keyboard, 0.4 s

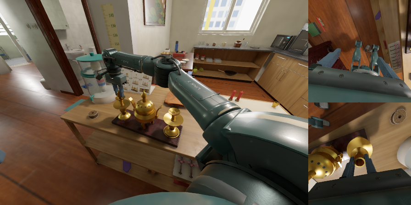R -203 315 517, 0 100 0, -88 0 48, 29. L -299 163 44, 0 100 0, 80 0 60, 110. Base. Head -37 36. Camera 518, 0 59 81, 100 0 0

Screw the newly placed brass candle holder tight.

R> f2 e49 x5
